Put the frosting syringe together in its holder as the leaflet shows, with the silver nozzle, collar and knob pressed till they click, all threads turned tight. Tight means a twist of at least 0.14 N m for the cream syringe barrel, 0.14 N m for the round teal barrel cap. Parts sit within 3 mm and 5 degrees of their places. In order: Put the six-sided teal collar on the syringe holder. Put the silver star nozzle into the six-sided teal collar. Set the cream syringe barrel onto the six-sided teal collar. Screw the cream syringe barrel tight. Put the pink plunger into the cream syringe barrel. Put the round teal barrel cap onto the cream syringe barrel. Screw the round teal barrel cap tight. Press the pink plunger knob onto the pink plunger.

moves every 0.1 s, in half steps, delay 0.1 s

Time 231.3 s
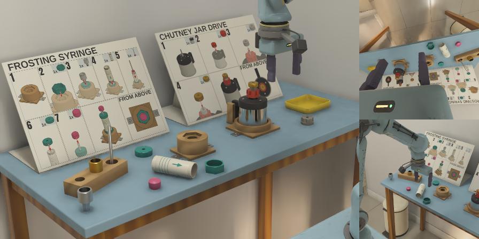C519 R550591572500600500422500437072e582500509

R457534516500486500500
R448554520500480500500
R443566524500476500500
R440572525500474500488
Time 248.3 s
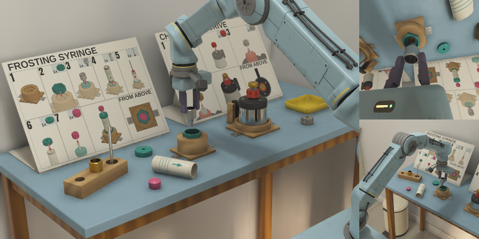C519 R502626622500600500422500437031e542543558

hold
hold
hold
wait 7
R500512500
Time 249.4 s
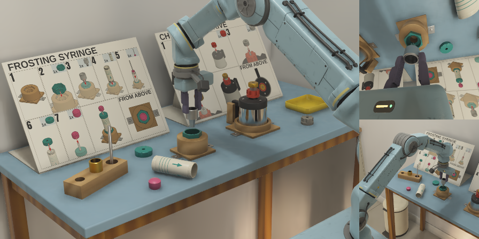C519 R502627623500600500422500437031e542543559

R500524500
R500534500
R500538500
R500540500502500501500
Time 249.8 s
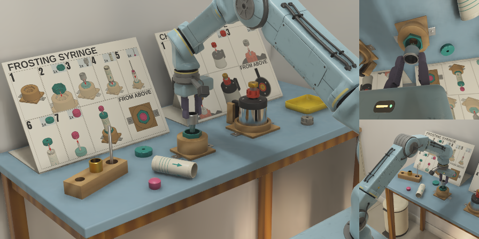C519 R502631623500600500422500437031e542545560

R500538500
R500530500
R500522500
R500512500
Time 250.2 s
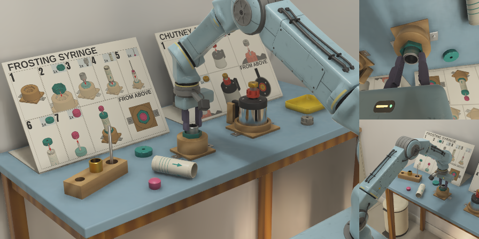C519 R502639623500600500422500437031e540548562

hold
hold
R500502500500500500511
hold
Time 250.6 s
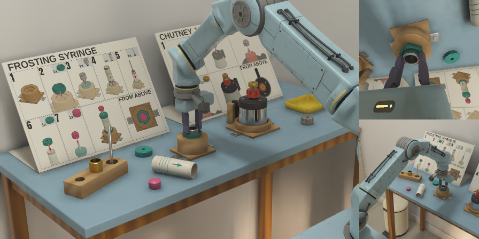C519 R502641623500600501422500437031e540549562

hold
hold
hold
hold
R497482498
